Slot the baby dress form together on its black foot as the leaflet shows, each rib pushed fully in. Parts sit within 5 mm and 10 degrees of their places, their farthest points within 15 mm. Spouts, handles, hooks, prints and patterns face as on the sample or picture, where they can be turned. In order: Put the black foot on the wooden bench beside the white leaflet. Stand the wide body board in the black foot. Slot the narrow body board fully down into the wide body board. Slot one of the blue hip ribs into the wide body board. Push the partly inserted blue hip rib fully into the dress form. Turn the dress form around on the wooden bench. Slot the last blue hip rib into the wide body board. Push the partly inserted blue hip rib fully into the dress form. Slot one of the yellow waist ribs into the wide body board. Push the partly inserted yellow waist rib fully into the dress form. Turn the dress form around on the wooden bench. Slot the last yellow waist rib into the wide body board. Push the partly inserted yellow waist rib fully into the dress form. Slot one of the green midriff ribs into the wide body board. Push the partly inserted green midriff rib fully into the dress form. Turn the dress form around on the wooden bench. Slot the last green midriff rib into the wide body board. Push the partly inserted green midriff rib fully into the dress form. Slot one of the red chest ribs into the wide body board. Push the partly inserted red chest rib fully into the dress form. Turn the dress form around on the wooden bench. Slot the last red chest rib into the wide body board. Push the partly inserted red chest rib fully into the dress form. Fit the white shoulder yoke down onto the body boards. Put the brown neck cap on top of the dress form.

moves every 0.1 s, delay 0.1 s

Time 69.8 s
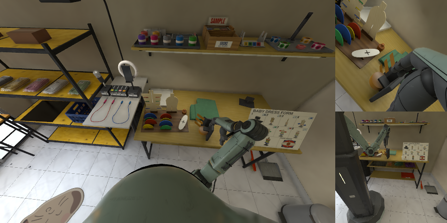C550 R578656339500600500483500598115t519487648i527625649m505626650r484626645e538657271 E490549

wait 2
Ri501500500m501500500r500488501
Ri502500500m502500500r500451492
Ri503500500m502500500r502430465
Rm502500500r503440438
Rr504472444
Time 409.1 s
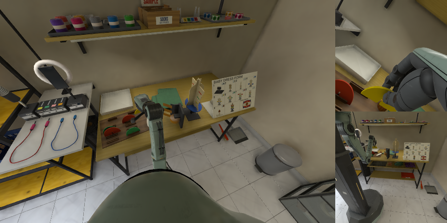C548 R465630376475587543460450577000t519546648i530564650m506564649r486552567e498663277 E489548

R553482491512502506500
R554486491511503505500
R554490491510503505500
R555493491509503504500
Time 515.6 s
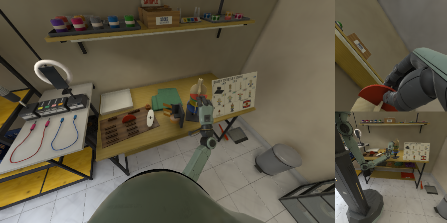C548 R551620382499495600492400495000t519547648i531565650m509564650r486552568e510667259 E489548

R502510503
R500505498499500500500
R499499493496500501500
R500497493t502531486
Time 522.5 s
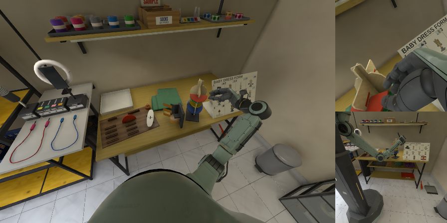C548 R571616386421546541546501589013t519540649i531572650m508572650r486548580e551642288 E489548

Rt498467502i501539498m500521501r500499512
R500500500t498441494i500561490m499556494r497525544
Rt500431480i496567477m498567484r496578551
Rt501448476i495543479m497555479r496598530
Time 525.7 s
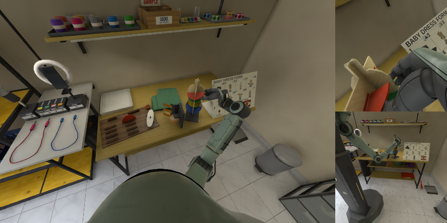C548 R561622396427546550558503582037t518537647i527594651m505593649r484608645e540648288 E489548

Rt501478503i500501500m500503502r499486500
Rt501474505i500503501m500506502r499485500
Rt501469504i500509501m500512502r500493500
Rt503477500i500507500m500509500r500502500
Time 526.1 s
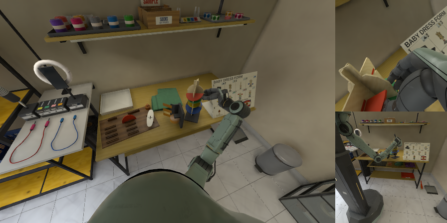C548 R561622396427546550558503582046t517523649i527588650m505589650r483591645e540648288 E489548

Rt504479499i500510500m500509500r500508500
Rt505481498i500510500m500509499r500510500
Rt506484498i500510500m500509500r500511500
Rt506486498i500511500m500510500r500511500
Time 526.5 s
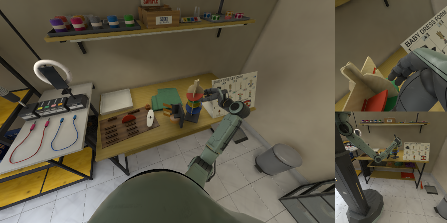C548 R560622396427546550558503582082t517499648i527600650m505600650r484600645e540648288 E489548

Rt507488498i500511500m500511500r500511500
Rt508489499i500511500m500511500r500511500
R499498500499500500500t508492499i500509500m500510500r500510500
Rt508495500
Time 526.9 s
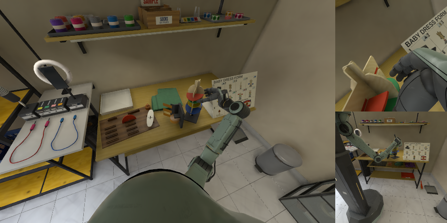C548 R560622396427546550557503582110t518485646i527614650m505614650r484614646e540648288 E489548

Rt508500501
R500499499t507503502
R505497496t505507502
R511494493t503509503
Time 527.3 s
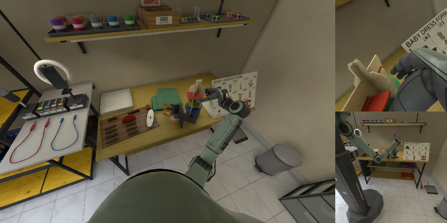C548 R561621395427547550557503582115t523482646i527618650m505618650r483618645e541648289 E489548

R514492491t501510502
R514492491t497507501
R513491491t495504501
R513491490t495502500
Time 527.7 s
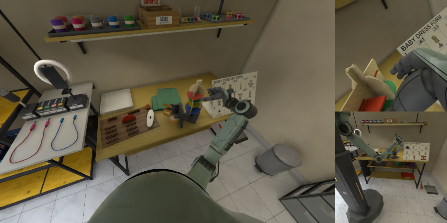C548 R566618392427547550558503582105t524493649i527618650m505618650r483619645e545646288 E489548

R513492491t497501500
R513492491
R508494494
hold
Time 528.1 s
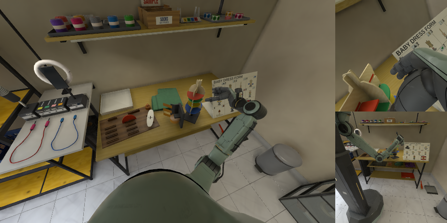C548 R572614388427547550558503582104t520494649i527618650m505618650r483619645e549644287 E489548

hold
hold
hold
R497495492500504500500
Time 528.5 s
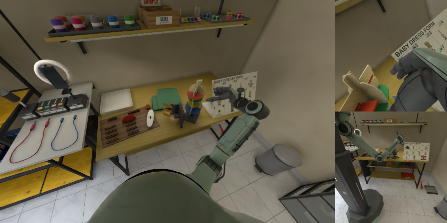C548 R572614387427547550558503582104t520494649i527618650m505618650r483619645e549644287 E489548

R493490484499508501500
R485491481498511500500
R478496485498512500500
R478503496499509499500
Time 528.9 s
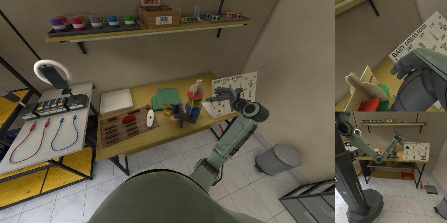C548 R568611382434548558568505573104t520494649i527618650m505618650r483619645e542650284 E489548

R482509505499505499500
R491507506
hold
R500500500
